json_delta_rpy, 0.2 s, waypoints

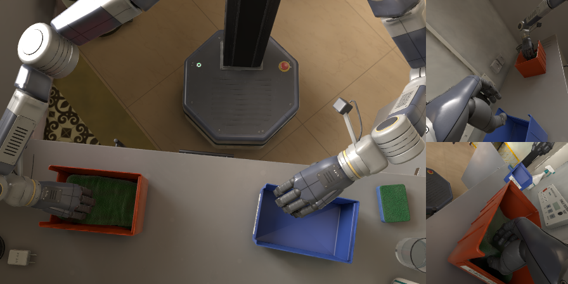R 521 -449 50, 11 3 -99, 7 100 4, 31, tips 15 24 124, 21 70 125, 4 69 125, -13 70 122, -28 72 109. L 503 50 231, 19 -32 -93, -47 80 -38, 30, tips 15 -24 124, 21 -70 125, 4 -69 125, -13 -69 122, -28 -72 109. Camera 562 -104 1067, -18 -1 -98, -2 100 0

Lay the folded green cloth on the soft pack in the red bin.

{"right": {"position": {"x": 0.1, "y": 1.1, "z": 0.9}, "thumb": {"thumb_x": 0.0, "thumb_y": 0.6, "thumb_z": 0.0}, "index": {"index_x": 0.0, "index_y": -0.9, "index_z": 0.1}, "middle": {"middle_x": 0.0, "middle_y": 0.1, "middle_z": 0.0}, "ring": {"ring_x": 0.1, "ring_y": 0.4, "ring_z": -0.2}, "little": {"little_x": 0.1, "little_y": 0.2, "little_z": 0.0}}, "left": {"grip": 0.32, "thumb": {"thumb_x": 0.0, "thumb_y": -0.1, "thumb_z": 0.0}, "index": {"index_x": 0.0, "index_y": 0.1, "index_z": 0.0}, "middle": {"middle_x": 0.1, "middle_y": 0.6, "middle_z": 0.0}, "ring": {"ring_x": 0.0, "ring_y": -0.1, "ring_z": 0.0}, "little": {"little_x": 0.1, "little_y": -0.1, "little_z": 0.0}}}
